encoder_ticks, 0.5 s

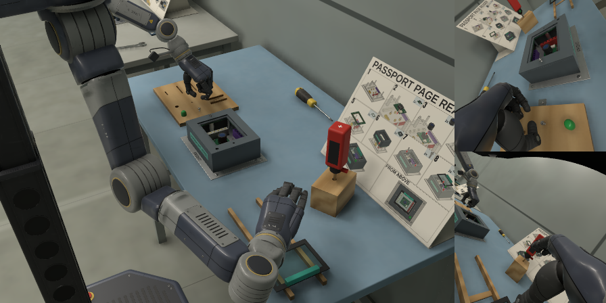R joints 80 32 -9 49 78 -115 -106, 342 -468 153, 47 47 -74, 53 52 67, 96, tips 15 -12 123, 21 106 124, 4 106 125, -13 107 122, -28 104 102. L joints 65 66 -120 82 -79 31 123, 448 215 60, 2 0 -100, -49 87 -1, 9, tips 18 -30 106, 18 -64 108, 6 -44 74, -10 -41 66, -21 -40 59. Torso joints 754. Base. Camera -27 -1079 845, 32 74 -59, 90 -43 -6
2956,2411,1943,2609,2939,744,847,96,15,-12,123,21,106,124,4,106,125,-13,107,122,-28,104,102,2791,2795,687,2986,1153,2398,3448,9,18,-30,106,18,-64,108,6,-44,74,-10,-41,66,-21,-40,59,754,0,0,2048

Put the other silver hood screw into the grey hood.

2956,2410,1943,2612,2939,743,850,96,15,-12,123,21,106,124,4,106,125,-13,107,122,-28,104,102,2790,2779,682,2969,1142,2392,3446,8,18,-31,106,18,-64,107,6,-43,74,-10,-41,66,-21,-40,59,753,0,0,2048
